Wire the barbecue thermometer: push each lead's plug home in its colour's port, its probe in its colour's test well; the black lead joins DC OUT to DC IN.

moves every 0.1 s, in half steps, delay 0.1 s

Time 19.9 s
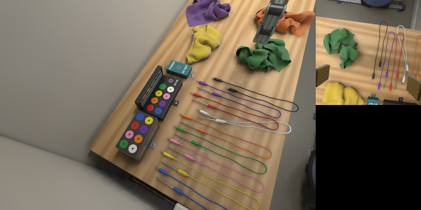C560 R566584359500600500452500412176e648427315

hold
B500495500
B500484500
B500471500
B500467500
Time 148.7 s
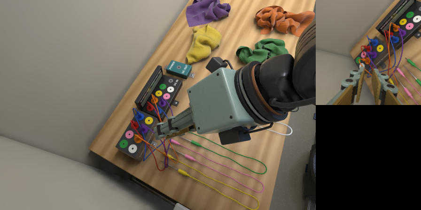C560 R492603288437577508577560524020e620447281

R512502492511494503500
R512502492511494503500
R513500494511494503500
R512498490511496503500
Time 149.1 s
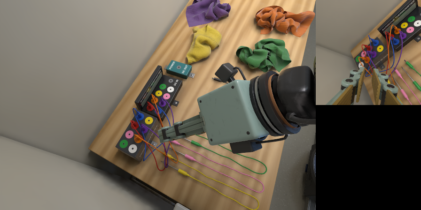C560 R495603287435575511574559532020e621446278

R522502483518492505500
R540502468540482508500
R555508455560474511500
R558524450570472510500
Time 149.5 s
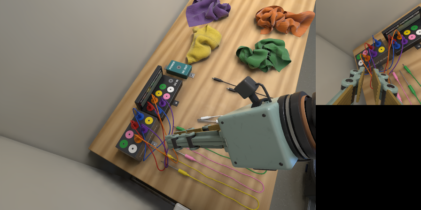C560 R501603282430569519567554552020e622445272

R546546458571474507500
R530562468573480506500
R516576476570484503500
R502594485557490501500
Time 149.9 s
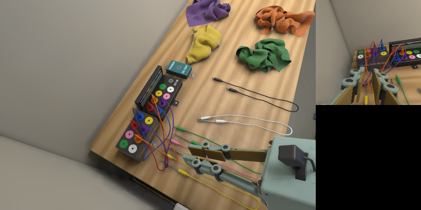C560 R509613274422551535551522583020e615455254

R492606496540494500500
R488612502521498502500
R487600506509500501500
R491570505
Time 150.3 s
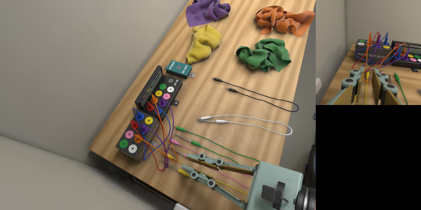C560 R508635273420542543548500588020e601481243

R495538504
R499516503
hold
hold
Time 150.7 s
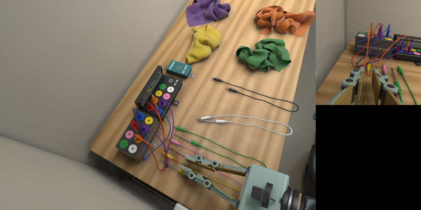C560 R507642274420541544548500588020e596492242

R491502505500500500497
R482504510
R475508514
R473510515
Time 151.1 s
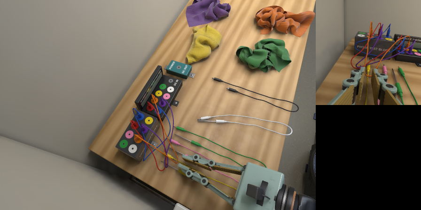C560 R504643275420541544548500588017e595492243

R475514514
R476512512
R478508511
R475504514
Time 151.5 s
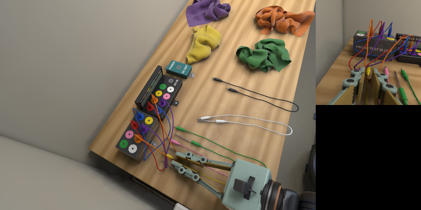C560 R499645278420541544548500588017e594496246

R477502513
R481502512
R486502509
R491502505
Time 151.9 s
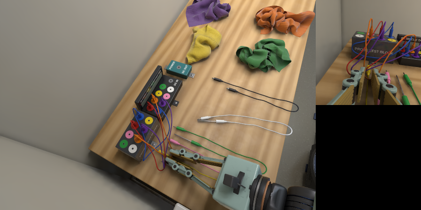C560 R494646280420541544548500588017e592497249

R496502501
R498502501
hold
hold
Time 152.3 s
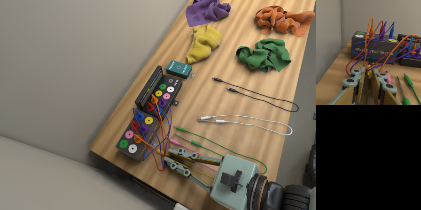C560 R493646281420541544548500588017e592498250

hold
hold
R498496501
R496492501
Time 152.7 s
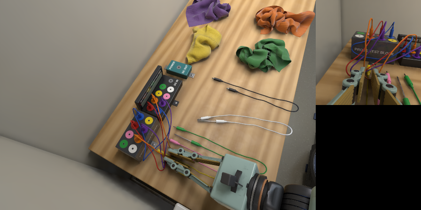C560 R493646281420541544548500588017e592498250

R495488504
R495488504
R495488504
R494490502
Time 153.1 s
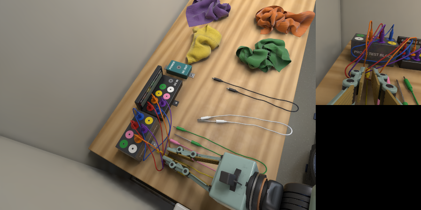C560 R492644281420541544548500588017e592496250

hold
hold
hold
hold
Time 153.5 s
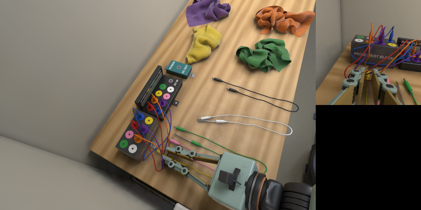C560 R492643282420541544548500588017e593495251

R497494503
R495490504
R489490505
R485494507
R484498509
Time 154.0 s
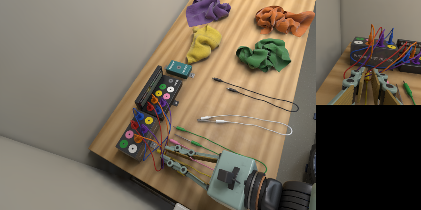C560 R491641282420541544548500588017e593494252

R484500509
R486504509
R487504506
hold
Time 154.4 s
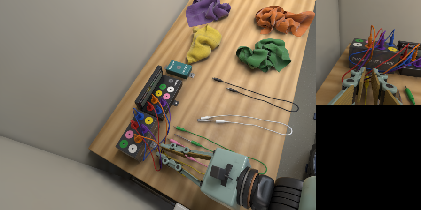C560 R487641284420541544548500588017e592495253

R498500501
hold
hold
hold
